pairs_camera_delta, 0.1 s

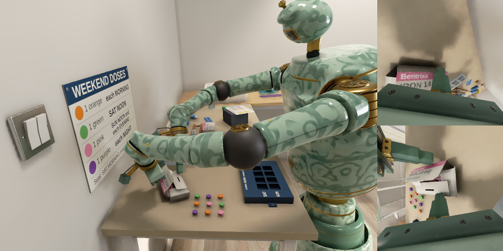R -32 160 854, 4 96 -28, -31 28 91, 0. L -112 184 810, 9 61 79, -52 -65 56, 0. Base. Camera 1283, -8 -94 -34

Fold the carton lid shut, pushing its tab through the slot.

R: position x=-1 y=+5 z=+2 rotation rx=+0.3 ry=+0.1 rz=+0.1 | L: position x=+9 y=-2 z=+3 rotation rx=+0.6 ry=+0.8 rz=-0.8 grip=+1
